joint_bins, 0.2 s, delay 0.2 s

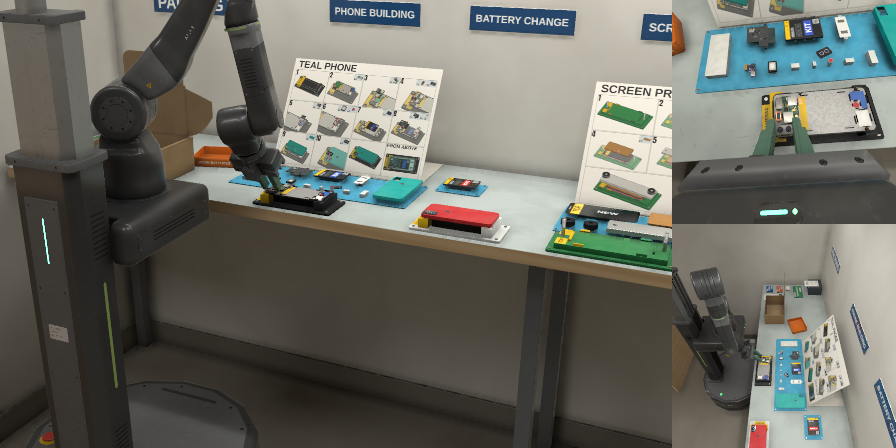R joints 68 45 123 98 35 19, 294 -216 45, 63 -1 -78, -3 -100 0, 23. Torso joints 459. Camera -1311 -1083 646, 85 37 -36, 40 -92 0

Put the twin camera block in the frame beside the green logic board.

128 127 128 127 128 130 88 128
